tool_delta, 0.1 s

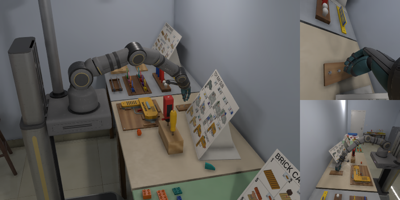R 196 843 1623, -1 100 -2, 55 2 84, 3, tips 13 31 104, 20 46 105, 5 47 105. Base. Camera 901, 0 46 89, 100 1 0

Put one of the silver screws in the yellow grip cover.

R551465486508500500497t500502499i500499500m500499499 B500500500
